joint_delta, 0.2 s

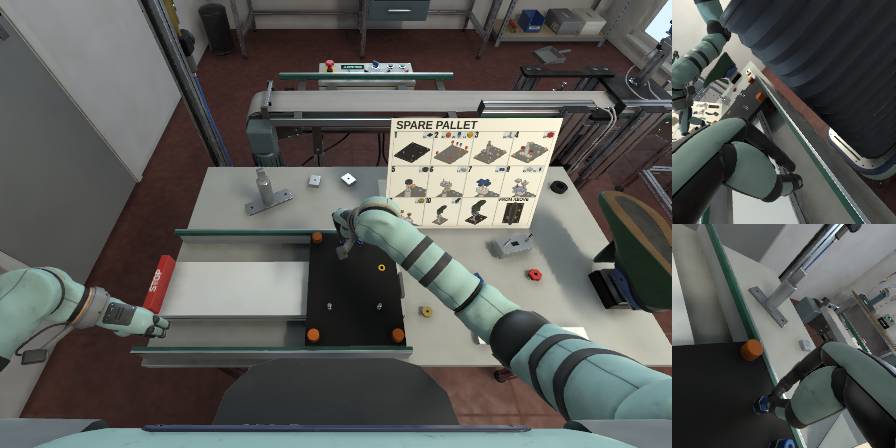R joints 27 13 -40 87 36 -73 39, 462 -15 100, 1 0 -100, 87 50 1, 0, tips 13 32 103, 14 44 104, 6 37 58. L joints -19 55 0 113 116 -92 -55, 222 347 125, 0 0 -100, -1 100 0, 0, tips 12 -31 104, 13 -48 106, 6 -36 62. Torso joints 377. Base. Head 0 54. Camera 70 1 718, 57 0 -82, 0 -100 0

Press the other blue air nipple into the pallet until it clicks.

R499499499499502497500500t500501500i500500500m500500500 L501501500500501499501500t500501501i500500500 B500500500
